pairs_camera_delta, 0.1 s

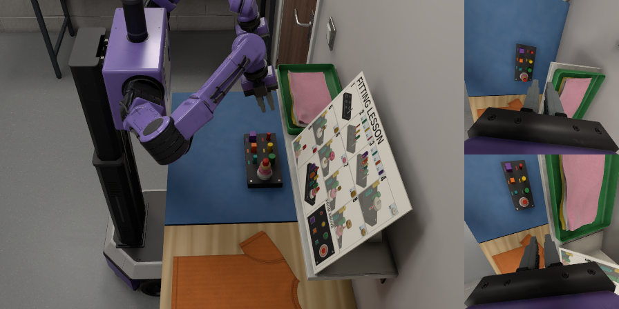R 102 -142 1360, 29 62 73, 96 -22 -19, 15. L 92 -318 1514, 29 62 73, 96 -23 -19, 15. Base. Camera 1367, 2 -66 -75

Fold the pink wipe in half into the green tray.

R: position x=-6 y=+3 z=+0 rotation rx=+0.0 ry=-0.4 rz=+0.3 | L: position x=-6 y=-2 z=+3 rotation rx=+0.5 ry=-0.5 rz=+0.3 | base forward=+0 left=+0 turn_left=+0.0
